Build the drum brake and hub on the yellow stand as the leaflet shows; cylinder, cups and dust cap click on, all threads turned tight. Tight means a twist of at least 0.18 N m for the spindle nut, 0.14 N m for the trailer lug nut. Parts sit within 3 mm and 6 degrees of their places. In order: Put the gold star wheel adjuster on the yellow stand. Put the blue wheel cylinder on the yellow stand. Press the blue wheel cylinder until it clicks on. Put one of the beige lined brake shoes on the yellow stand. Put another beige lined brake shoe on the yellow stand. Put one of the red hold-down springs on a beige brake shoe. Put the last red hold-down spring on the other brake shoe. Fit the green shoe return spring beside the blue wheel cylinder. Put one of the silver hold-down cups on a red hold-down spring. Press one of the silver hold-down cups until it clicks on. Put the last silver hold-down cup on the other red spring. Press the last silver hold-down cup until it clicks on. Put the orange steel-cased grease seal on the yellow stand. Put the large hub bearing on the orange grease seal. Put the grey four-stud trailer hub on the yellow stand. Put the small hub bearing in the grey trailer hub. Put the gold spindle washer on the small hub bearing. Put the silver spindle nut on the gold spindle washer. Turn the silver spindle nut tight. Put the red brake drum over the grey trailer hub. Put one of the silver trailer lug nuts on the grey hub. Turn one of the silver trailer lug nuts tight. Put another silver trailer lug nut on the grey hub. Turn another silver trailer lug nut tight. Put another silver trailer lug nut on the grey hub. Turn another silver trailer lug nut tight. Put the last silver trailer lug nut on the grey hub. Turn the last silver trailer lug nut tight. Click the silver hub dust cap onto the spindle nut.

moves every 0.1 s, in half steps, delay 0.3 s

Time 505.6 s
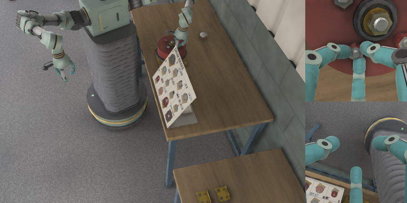C553 R381799521501600500484500599050t500467647i528516647m472517646e331746571 L542844631488599508448487584013t500515646i509489645m485497645e558775696

L500494503t500501500i499500500m499500500
L500486503t500502500i501500500m498499500
L501476501t500503499i503500499m497498499
L509458503497494500500i502500499
L520446506499484499500t500502500m498498500
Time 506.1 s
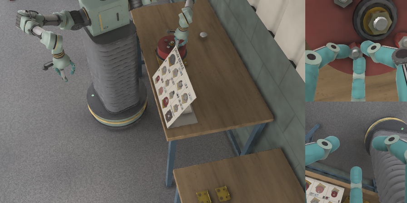C553 R381799521501600500484500599050t500467647i528516647m472517646e331746571 L542844631488599508448487584016t500516647i510487646m485497646e558775696

L547454518499462499500i503501501m499497501
L572474529499442496500t500501500i504502501m500496501
L588498548499428496500t500501500i504502501m500496501
L591514562500424494500i503501501
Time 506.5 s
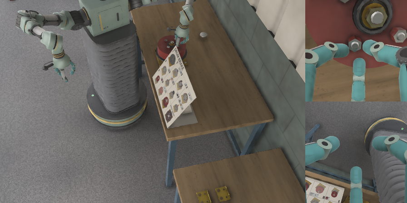C553 R381799521501600500484500599050t500467647i528516647m472517646e331746571 L544837632488599507444488582021t500519646i512487645m482495645e557773699

L584522574500422494500
L575524580500422494500
L568526584501420493500i501500500
L564528589501422493500
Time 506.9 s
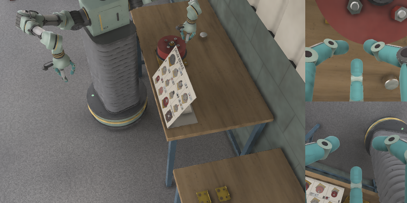C553 R381799521501600500484500599050t500467647i528516647m472517646e331746571 L559837639489599501415490552024t500520646i517489646m482490646e556779710

L559528592503422494500
L557528593503422494500
L553528594504422496500
L553530594504422496500
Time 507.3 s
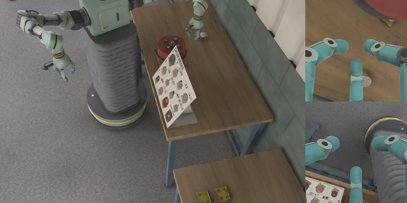C553 R381799521501600500484500599050t500467647i528516647m472517646e331746571 L570841651492600497401492513025t500520646i517489646m482490646e554786721

L553530594504422496500
L553530594507422496500
L552528596507420496500
L552528593506422497500
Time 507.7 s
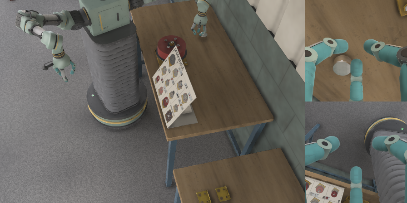C553 R381799521501600500484500599050t500467647i528516647m472517646e331746571 L580846667496600496406495467025t500520646i518489646m482490646e550796732

L546524585506430497500
L539520569504442499500
L523512545504464499500
L510504521501482499500
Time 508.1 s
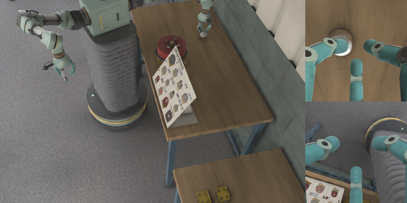C553 R381799521501600500484500599050t500467647i528516647m472517646e331746571 L591853685499600498436498423025t500520646i518489646m482490646e545802740

L501498507
hold
hold
hold
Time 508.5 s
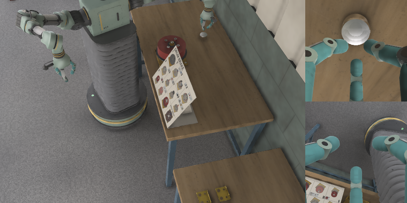C553 R382799521501600500484500599050t500467647i528516647m472517646e331746571 L595855693500600500453500412025t500520646i518489646m482490646e544803741

hold
L496496499
hold
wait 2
L499518501t500505500i504498500m496497500
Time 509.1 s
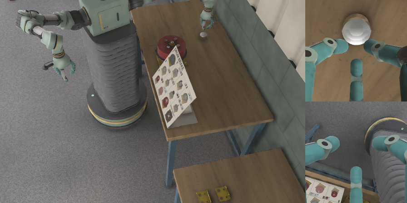C553 R382799521501600500484500599050t500467647i528516647m472517646e331746571 L595855693500600500453500412025t500520646i518489646m482490646e544803741

L499542501t500513500i512494500m489493500
L497566503t500520500i518490500m482489500
L497572503t500516500e501498499
L497566503e504492496
L497554500e506488494
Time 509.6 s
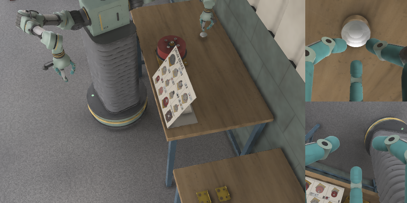C553 R381799521501600500484500599050t500467647i528516647m472517646e331746571 L595859693500600500453500412041t500529646i525486647m476486646e544804741

L497532500e504488496
Le503492497
hold
hold
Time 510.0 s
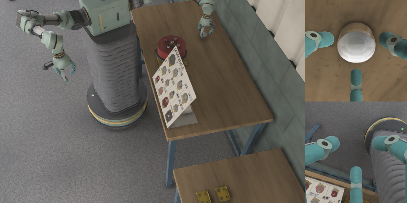C553 R382799521501600500484500599050t500467647i528516647m472517646e331746571 L595871693500600500453500412068t500542646i536479647m464479646e545802741

hold
hold
Lt500495500i496502500m504502500
hold
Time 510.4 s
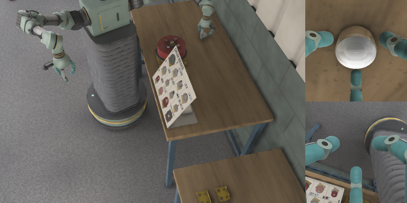C553 R381799521501600500484500599050t500467647i528516647m472517646e331746571 L595872693500600500453500412068t500542646i536479647m463479646e545802741

Li496503500m504502500
Lt500495500i496503500m504502500
Li496503500m504502500
Lt500496500i496502500m504502500
Lt500501500i499500500m504503500
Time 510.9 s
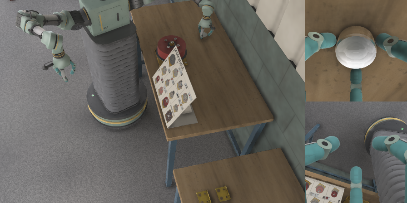C553 R381799521501600500484500599050t500467647i528516647m472517646e331746571 L595872693500600500453500412059t500537646i532481647m467481646e544802741

Lt500491497i488507496m512507496
Lt500480493i475514489m524514490
Lt500472488i466519481m532518482
L499494501t500473489
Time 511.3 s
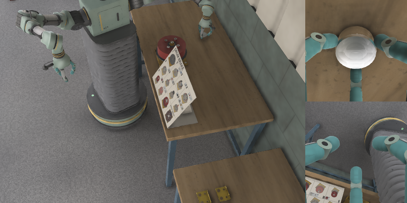C553 R381799521501600500484500599050t500467647i528516647m472517646e331746571 L595872693500600500453500412054t500535647i531482647m470483647e544802741

L499486501i469520482
L497476500i469520483
L497464500
L497456500m528516486
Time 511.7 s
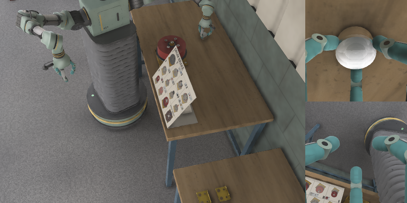C553 R381799521501600500484500599050t500467647i528516647m472517646e331746571 L595872693500600500453500411049t500532646i528483646m471484646e544802741

L497452503
L494462503t500486495i477514486m514506494
L497474500t500492499i488506496m510504498
Lt500491497i487506494m511504496
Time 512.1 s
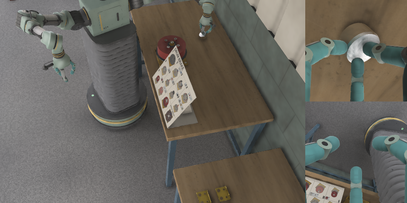C553 R381799521501600500484500599050t500467647i528516647m472517646e331746571 L595866693500600500453500411003t500512638i509495638m494498635e544802741

Lt500509507i509494509m490493510
L499496501t500501506i507494508m492493509
Lt500496505i505496507m493494508
Lt500490502i500500503m500499503
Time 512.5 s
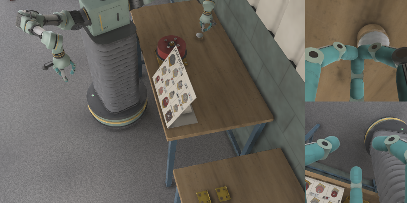C553 R381799521501600500484500599050t500467647i528516647m472517646e331746571 L595862693500600500453500412000t500510641i506498639m495499638e544801742

L497492500t500509500i506496501m494496501
L497484500t500522500i513492500m487492500
L497478500t500529499i520488499m480489499
L499472501t500524500i519489500m481489500
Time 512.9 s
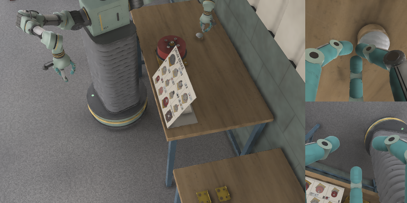C553 R381799521501600500484500599050t500467647i528516647m472517646e331746571 L595862693500600500453500411010t500509647i513493647m487492647e544801742

L499472501
L499472501t500506500i507496500
L497476500
L499480501
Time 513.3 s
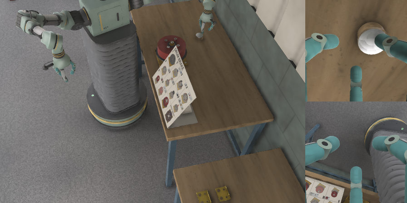C553 R381799521501600500484500599050t500467647i528516647m472517646e331746571 L595859693500600500453500411059t500539647i532481647m468481647e544801742

L497484500
hold
hold
hold
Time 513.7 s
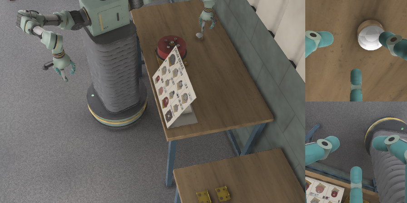C553 R381799521501600500484500599050t500467647i528516647m472517646e331746571 L595855693500600500453500412068t500542647i536479647m464479647e544800742

L480516497
L463538495
L455562495
L459572493e487522513
L470570496e493518507
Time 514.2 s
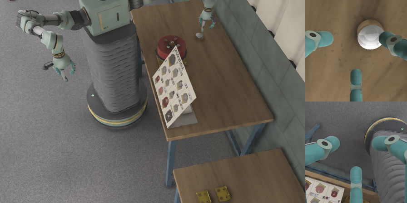C553 R381799521501600500484500599050t500467647i528516647m472517646e331746571 L594855692500600500453500412068t500542647i536479647m464479647e544800742

L482560496
L490538499
hold
L499502501
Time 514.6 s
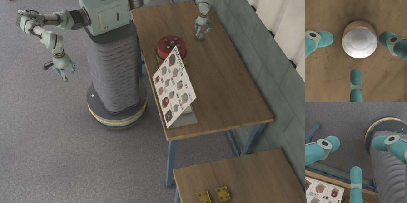C553 R381799521501600500484500599050t500467647i528516647m472517646e331746571 L587868691500600500453500412068t500542647i536479647m464479647e542804744

hold
hold
hold
hold
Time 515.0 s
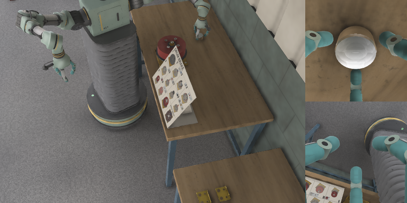C553 R381799521501600500484500599050t500467647i528516647m472517646e331746571 L587872691500600500453500412068t500542647i536479647m464479647e542804744

Lt500495500i496502500m504502500
Lt500494500i495503500m504503500
Lt500494500m504503500
Lt500494500i495503500m505503500
Lt500494500i495503500m505503500
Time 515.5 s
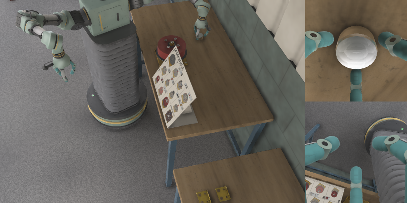C553 R381799521501600500484500599050t500467647i528516647m472517646e331746571 L587872691500600500453500412062t500538647i534480647m466480647e542804744

Lt500494500i495503500m505503500
Lt500494498i493504498m507504498
Lt500484494i480512492m520512492
Lt500474489i469519483m531518483
Lt500473488i467520481m533519481
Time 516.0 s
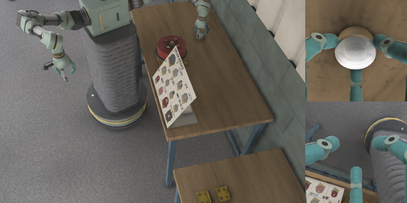C553 R381799521501600500484500599050t500467647i528516647m472517646e331746571 L587872691500600500453500412053t500533648i530482647m470483647e542804744

L497494500
L497488500m532518483
L497480500
L497470503
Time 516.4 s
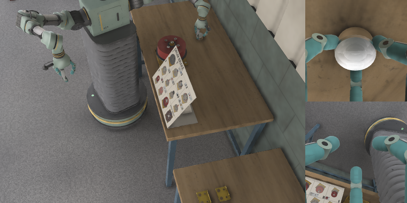C553 R382799521501600500484500599050t500467647i528516647m472517646e331746571 L587872691500600500453500412049t500531646i529483646m472484646e542804744

L497460503
L497452500
L497452500
L497464500
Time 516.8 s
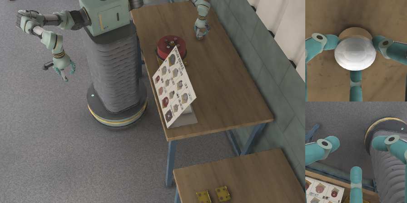C553 R381799521501600500484500599050t500467647i528516647m472517646e331746571 L587870691500600500453500411049t500531646i529483646m472483646e542803745

hold
hold
hold
hold
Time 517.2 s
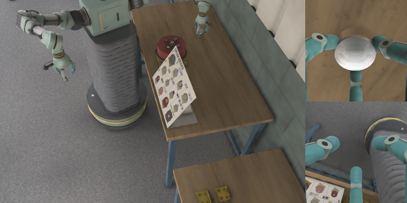C553 R381799521501600500484500599050t500467647i528516647m472517646e331746571 L587863691500600500453500411049t500531646i529483646m472483646e541802745

L479480482500498500500
L457460461500496500500
L435442438500494500500
L422432428500492500500e517490477
L416428423500492500500e524488467
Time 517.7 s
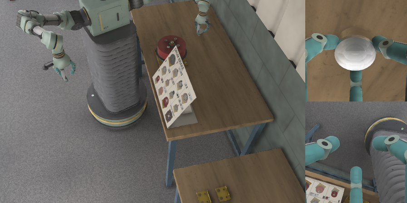C553 R382799521500600500484500599050t500467647i528516647m472517646e331746571 L586862690500600500454500411049t500531646i529483646m472483646e542802745

L415426421500492500500m531519482
L415426421500492500500
L415426421500492500500
L413430420500492500500
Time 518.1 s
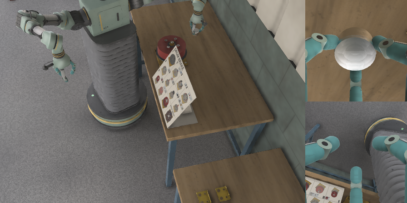C553 R381799521501600500484500599050t500467647i528516647m472517646e331746571 L572850677500600500458500409049t500531646i529483646m472483646e545800740

L412434419500492500500
L409442416500492500500
L408452414499492501500e533444406
L405468412499492501500e530446398
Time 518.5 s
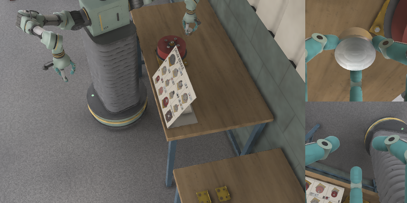C553 R381799521500600500484500599050t500467647i528516647m472517646e331746571 L558838663501600500462501407049t500531646i529483646m472484646e551793730

L406480413499492501500e525446392
L416498423500492503500e521462399
L432508438
L457510464499496501500
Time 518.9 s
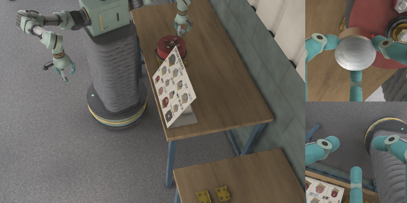C553 R381799521501600500484500599050t500467647i528516647m472517646e331746571 L542831648501600500467501406049t500531646i529483646m472484646e557784713

hold
hold
hold
hold
